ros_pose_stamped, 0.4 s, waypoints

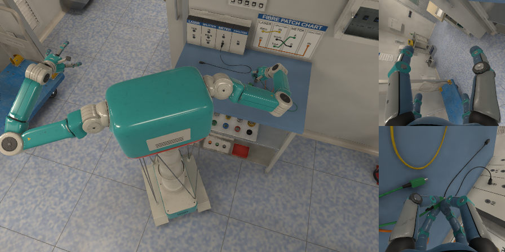R 282 -642 54, 62 26 -74, 75 -46 47, 6, tips 0 -14 119, 6 0 115, 0 5 115, -13 0 119. L 384 356 428, 80 -37 -47, -54 -79 -30, 126, tips 0 73 123, 73 0 123, 0 -73 123, -73 0 123. Base. Camera -652 70 1364, 47 -14 -87, -30 -95 -1
right_pose: {position: {x: 0.2821, y: -0.6421, z: 0.0539}, orientation: {x: 0.776, y: 0.516, z: 0.356, w: 0.069}}
right_gripper: {position: 0.0061}
right_thumb: {thumb_x: 0.0000, thumb_y: -0.0145, thumb_z: 0.1191}
right_index: {index_x: 0.0057, index_y: 0.0000, index_z: 0.1152}
right_middle: {middle_x: 0.0000, middle_y: 0.0050, middle_z: 0.1148}
right_ring: {ring_x: -0.0127, ring_y: 0.0000, ring_z: 0.1194}
left_pose: {position: {x: 0.3836, y: 0.3562, z: 0.4283}, orientation: {x: 0.792, y: -0.326, z: 0.515, w: 0.020}}
left_gripper: {position: 0.1261}
left_thumb: {thumb_x: 0.0000, thumb_y: 0.0727, thumb_z: 0.1231}
left_index: {index_x: 0.0728, index_y: 0.0000, index_z: 0.1231}
left_middle: {middle_x: 0.0000, middle_y: -0.0728, middle_z: 0.1231}
left_ring: {ring_x: -0.0728, ring_y: 0.0000, ring_z: 0.1231}
base: {forward: 0.0000, left: 0.0000, turn_left: 0.000}

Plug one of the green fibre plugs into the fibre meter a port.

right_pose: {position: {x: 0.3316, y: -0.5994, z: 0.0976}, orientation: {x: 0.836, y: 0.411, z: 0.345, w: 0.113}}
right_gripper: {position: 0.0000}
right_thumb: {thumb_x: 0.0000, thumb_y: -0.0044, thumb_z: 0.1140}
right_index: {index_x: -0.0024, index_y: 0.0000, index_z: 0.1102}
right_middle: {middle_x: 0.0000, middle_y: -0.0021, middle_z: 0.1108}
right_ring: {ring_x: 0.0043, ring_y: 0.0000, ring_z: 0.1084}
left_pose: {position: {x: 0.3834, y: 0.3564, z: 0.4283}, orientation: {x: 0.792, y: -0.326, z: 0.515, w: 0.020}}
